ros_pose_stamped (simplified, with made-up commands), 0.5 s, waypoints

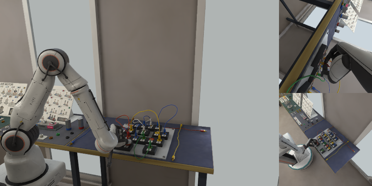R 473 -329 905, 80 -49 -36, 49 87 -8, 0, tips 24 51 155, 26 77 157, 10 65 89, -14 62 79, -31 60 72. Base. Camera -542 -717 1477, 92 28 -26, 29 -96 -2
pose: {position: {x: 0.4728, y: -0.3294, z: 0.9049}, orientation: {x: 0.189, y: 0.802, z: -0.176, w: 0.538}}
gripper: {position: 0.0000}
thumb: {thumb_x: 0.0243, thumb_y: 0.0510, thumb_z: 0.1547}
index: {index_x: 0.0263, index_y: 0.0774, index_z: 0.1574}
middle: {middle_x: 0.0095, middle_y: 0.0646, middle_z: 0.0886}
ring: {ring_x: -0.0141, ring_y: 0.0616, ring_z: 0.0790}
little: {little_x: -0.0315, little_y: 0.0595, little_z: 0.0720}
base: {forward: 0.0000, left: 0.0000, turn_left: 0.000}

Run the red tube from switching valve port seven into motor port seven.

pose: {position: {x: 0.4717, y: -0.3292, z: 0.8961}, orientation: {x: 0.190, y: 0.803, z: -0.176, w: 0.537}}
gripper: {position: 0.0005}
thumb: {thumb_x: 0.0307, thumb_y: 0.0861, thumb_z: 0.1325}
index: {index_x: 0.0336, index_y: 0.0440, index_z: 0.1324}
middle: {middle_x: 0.0095, middle_y: 0.0636, middle_z: 0.0906}
ring: {ring_x: -0.0150, ring_y: 0.0617, ring_z: 0.0791}
little: {little_x: -0.0305, little_y: 0.0595, little_z: 0.0730}
base: {forward: -0.0001, left: 0.0000, turn_left: 0.000}
